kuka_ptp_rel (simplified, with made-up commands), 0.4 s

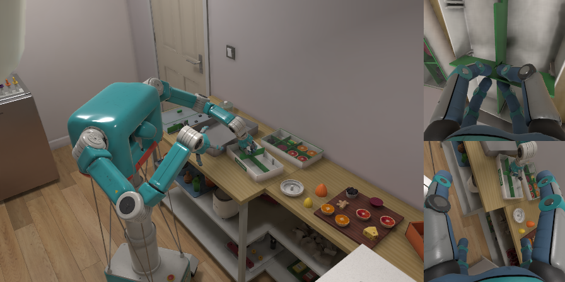R joints 59 44 -22 106 105 -85 67, 426 -95 410, -5 77 -64, 100 3 -4, 126, tips 0 -73 123, 72 0 123, 0 72 123, -72 0 123. L joints 37 49 -42 90 -146 86 -55, 527 397 75, 31 31 -90, 0 -94 -33, 14, tips 0 14 123, 14 0 123, 0 -14 123, -14 0 123. Torso joints 524. Base. Camera 804 -1185 1172, -25 80 -54, 96 28 -3

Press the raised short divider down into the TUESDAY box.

L: PTP_REL {A1 -0.75, A2 -1.20, A3 -1.17, A4 -2.42, A5 -1.31, A6 -2.60, A7 0.19}
L: GRIP(14.0)
